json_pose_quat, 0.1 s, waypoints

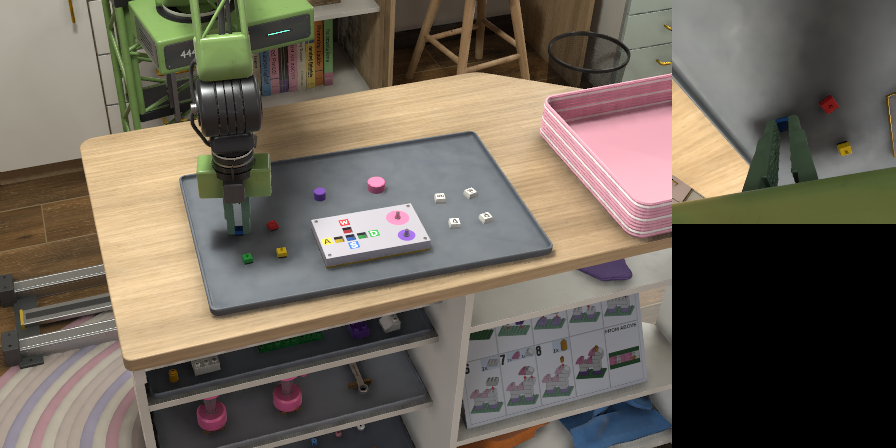R 764 -186 11, 0 0 -100, 39 92 0, 13. Base. Camera 1921 -580 1004, -70 34 -63, 44 90 0
{"arm": {"position": [0.764, -0.186, 0.011], "rotation": [0.002, -0.200, -0.980, 0.000], "gripper": 0.013}, "base": [0.000, 0.000, 0.000]}

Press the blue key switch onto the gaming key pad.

{"arm": {"position": [0.770, -0.179, 0.034], "rotation": [0.000, -0.198, -0.980, 0.000], "gripper": 0.000}, "base": [0.000, 0.001, 0.000]}
